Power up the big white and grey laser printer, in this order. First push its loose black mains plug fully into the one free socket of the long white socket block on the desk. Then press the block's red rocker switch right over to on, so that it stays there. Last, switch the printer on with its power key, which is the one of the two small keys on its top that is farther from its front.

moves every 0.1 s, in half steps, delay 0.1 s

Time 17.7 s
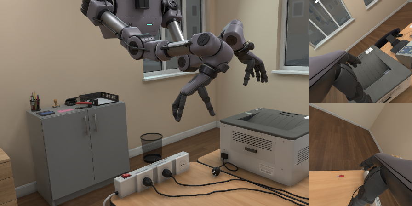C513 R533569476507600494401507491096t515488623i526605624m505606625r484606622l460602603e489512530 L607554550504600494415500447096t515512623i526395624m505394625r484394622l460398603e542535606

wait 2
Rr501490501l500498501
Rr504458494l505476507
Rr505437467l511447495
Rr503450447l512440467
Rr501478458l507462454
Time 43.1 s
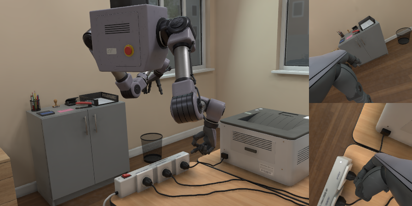C513 R539631551424560475549578538000t526548584i521552626m505544576r489540570l473538564e526564483 L495590711505600506579500439096t515512623i526395624m505394625r484394622l460398603e464571630

R500500503t497497498i500496499l500500497
R502502509507496499500
R505502514513492497500i500496499
R508502525524484495500
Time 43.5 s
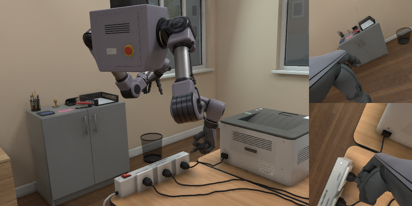C513 R540632553425562476549576542000t522545581i520548625m505544574r489540566l473537559e526565483 L495590711505600506579500439096t515512623i526395624m505394625r484394622l460398603e464571630

R510502539535478491500
R512504550545472490500
R512504556550470488500
R510504557553468485500
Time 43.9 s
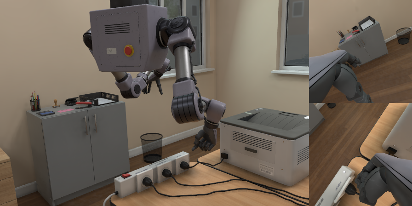C513 R543633562434573482543556571000t522545581i520547625m505544574r489540566l473537559e527565483 L495590711505600506579500439096t515512623i526395624m505394625r484394622l460398603e464571630

R506504556555468484500
R501506552556470483500
R496506551555472481500
R494504548555476481500
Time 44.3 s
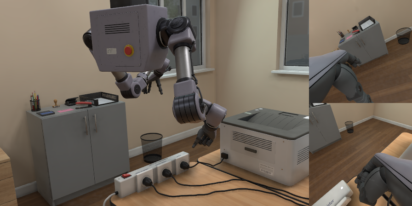C513 R544634573444583496531525592000t522544581i520547625m505544574r489540566l473537559e528565483 L495590711505600506579500439096t515512623i526395624m505394625r484394622l460398603e464571630

R491504548557480480500
R493502541554486480500
R493498538551490479500
R496494535547494478500
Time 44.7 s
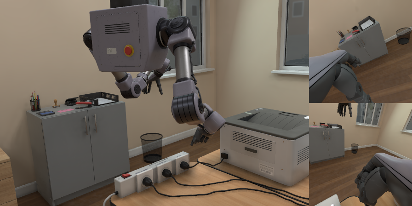C513 R543635583456587522518484597000t521544581i520547625m505544574r489540566l473537559e527565483 L495590711505600506579500439096t515512623i526395624m505394625r484394622l460398603e464571630

R499492533541498477500
R501492528537502478500
R504490526535506480500
R506490522530506479500
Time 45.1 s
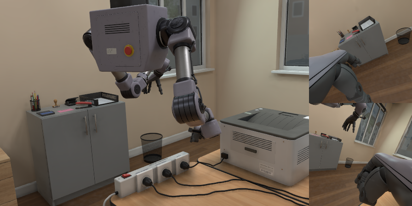C513 R543633591470583547512455588000t521544581i520547625m505544574r489540566l473537559e527565483 L495590711505600506579500439096t515512623i526395624m505394625r484394622l460398603e464571630

R504488520524508479500
R503490519521508482500
R499492517521506482500
R500490518520504480500
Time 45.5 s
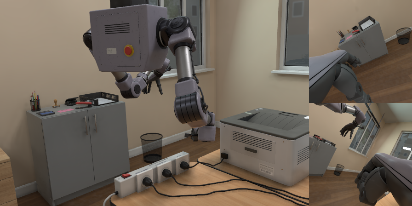C513 R545631596487576563508437577000t521544581i520547625m505544574r489540566l473537559e530565483 L495590711505600506579500439096t515512623i526395624m505394625r484394622l460398603e464571630

R500488518518504481500
R500488521518506481500
R504488520520508480500
R507488520518508481500
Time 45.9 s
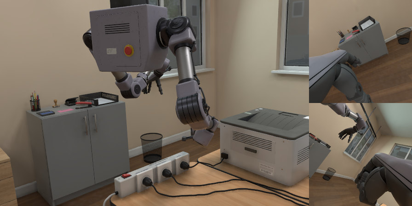C513 R546628600500568573502427568000t522544581i520547625m505544574r489540566l473537559e530566485 L495590711505600506579500439096t515512623i526395624m505394625r484394622l460398603e464571630

R512490516517510483500
R511492512512508487500
R508494506508506491500
hold
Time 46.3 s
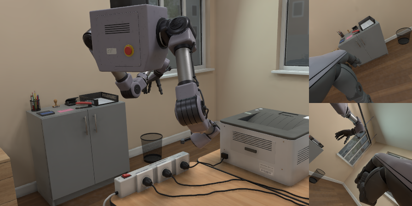C513 R548626603510562578498422562000t521544581i520547625m505544574r489540566l473537559e530568487 L495590711505600506579500439096t515512623i526395624m505394625r484394622l460398603e464571630

R501500502
hold
hold
hold
B498501495
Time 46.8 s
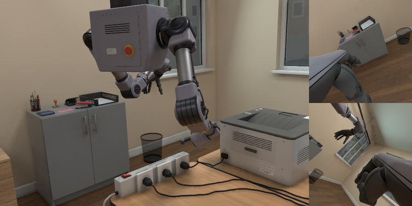C513 R548626603512561579498421561000t521544581i520547625m505544574r489540566l473537559e530568487 L495590711505600506579500439096t515512623i526395624m505394625r484394622l460398603e464571630

B493504487
B488507477
R497500497 B483509468
B479512459
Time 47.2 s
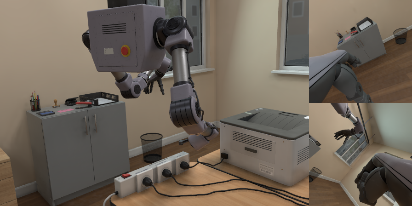C513 R547626596516561578502421561000t521544581i520547625m505544574r489540566l473537559e522568482 L500590707505600506575500434096t515512623i526395624m505394625r484394622l460398603e465571628

B475515449
B471517442
B468519435
B465522429
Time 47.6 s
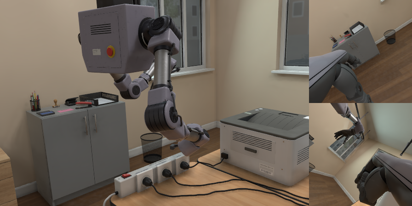C513 R542626581526561575510421561000t521544581i520547625m505544574r489540566l473537559e505568472 L510590696505600505566500425096t515512623i526395624m505394625r484394622l460398603e465571624

B462524424
B460525419
B459525417
B458526414
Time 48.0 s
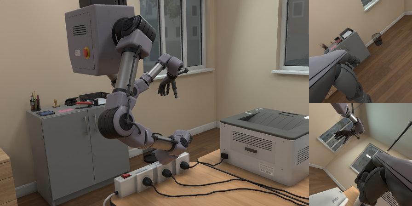C513 R528626557542561567523421557000t521544581i520547625m505544574r489540566l473537559e470568460 L523590677506600504547500412096t515512623i526395624m505394625r484394622l460398603e463571617

B459526415
B459527415
B459526417
B460525419
